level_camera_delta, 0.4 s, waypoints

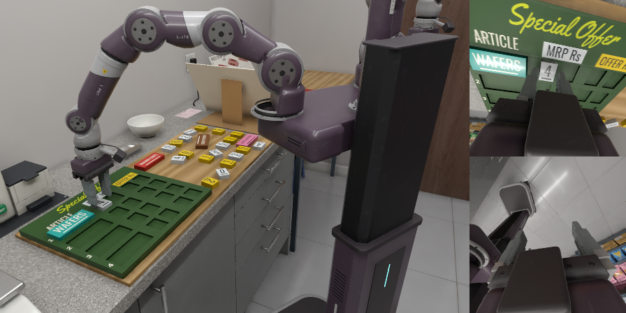R 606 269 1214, 0 100 0, 85 0 53, 94. L -377 520 828, 0 100 1, 45 -1 89, 40. Base. Camera 1493, -1 44 90, 100 2 0

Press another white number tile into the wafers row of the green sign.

R501500500500500500500 L521477563500470499507 B500500500
